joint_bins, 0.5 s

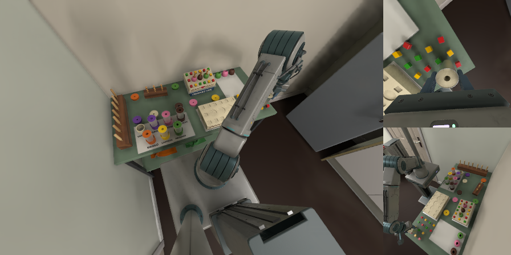R joints 50 50 -18 80 17 53 -41, 352 -533 103, 0 0 -100, -52 -85 0, 50. Torso joints 540. Base. Camera -15 126 733, 45 -17 -88, -35 -94 0

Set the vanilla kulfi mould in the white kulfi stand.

92 77 123 193 119 113 152 92 128 128 128 128
